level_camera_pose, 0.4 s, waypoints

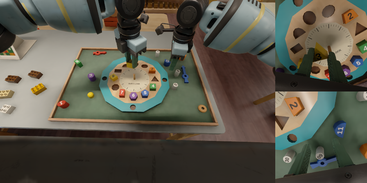R 157 352 352, 0 100 0, 21 0 98, 45. L -25 315 321, 0 100 0, 67 0 -74, 28. Base. Head 1 60. Camera 422, 0 87 50, 100 0 0
R539588338500600500521500598045 L494579330500600500567500426028 B500500500 E500500

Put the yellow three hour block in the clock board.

R556589357500600501561499579045 L516585324499600499582500443022
